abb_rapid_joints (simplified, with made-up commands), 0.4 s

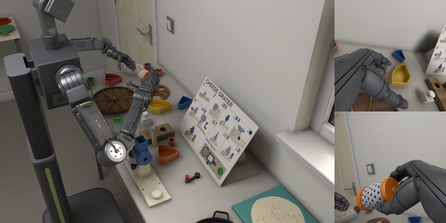R joints 9 46 -24 131 62 -19 38, 443 -58 288, 15 92 -36, 85 7 52, 45, tips 13 9 105, 18 67 105, 3 67 105, -11 61 102, -23 63 92. L joints -4 64 -6 129 78 -44 62, 427 183 219, -5 -84 -54, -98 -7 21, 74, tips 13 4 105, 18 -83 105, 3 -82 105, -10 -83 103, -24 -83 88. Torso joints 830. Base. Camera -102 -1441 1151, 34 73 -59, 90 -44 -2
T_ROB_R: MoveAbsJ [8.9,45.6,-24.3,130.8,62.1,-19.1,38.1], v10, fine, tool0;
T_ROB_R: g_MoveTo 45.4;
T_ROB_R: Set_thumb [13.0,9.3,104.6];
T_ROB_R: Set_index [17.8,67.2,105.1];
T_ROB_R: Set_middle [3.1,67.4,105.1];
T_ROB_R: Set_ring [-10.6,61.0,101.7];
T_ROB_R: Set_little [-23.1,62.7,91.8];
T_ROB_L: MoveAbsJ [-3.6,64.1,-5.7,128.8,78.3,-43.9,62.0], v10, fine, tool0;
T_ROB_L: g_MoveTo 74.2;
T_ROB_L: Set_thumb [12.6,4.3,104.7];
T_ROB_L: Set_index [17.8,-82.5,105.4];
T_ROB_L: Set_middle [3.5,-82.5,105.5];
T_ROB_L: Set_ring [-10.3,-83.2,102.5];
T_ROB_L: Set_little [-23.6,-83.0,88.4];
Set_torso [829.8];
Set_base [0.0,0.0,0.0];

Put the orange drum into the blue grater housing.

T_ROB_R: MoveAbsJ [4.8,30.3,-25.2,133.1,47.4,-25.8,42.3], v200, fine, tool0;
T_ROB_R: g_MoveTo 31.0;
T_ROB_R: Set_thumb [13.7,31.8,100.5];
T_ROB_R: Set_index [17.0,54.0,103.1];
T_ROB_R: Set_middle [3.8,58.3,103.2];
T_ROB_R: Set_ring [-10.4,59.3,101.4];
T_ROB_R: Set_little [-23.1,63.0,91.8];
T_ROB_L: MoveAbsJ [-0.1,62.6,-7.0,127.5,84.7,-47.9,70.4], v40, fine, tool0;
T_ROB_L: g_MoveTo 74.1;
T_ROB_L: Set_thumb [12.7,4.2,104.7];
T_ROB_L: Set_index [17.8,-82.3,105.4];
T_ROB_L: Set_middle [3.5,-82.4,105.4];
T_ROB_L: Set_ring [-10.3,-83.4,102.5];
T_ROB_L: Set_little [-23.6,-83.2,88.8];
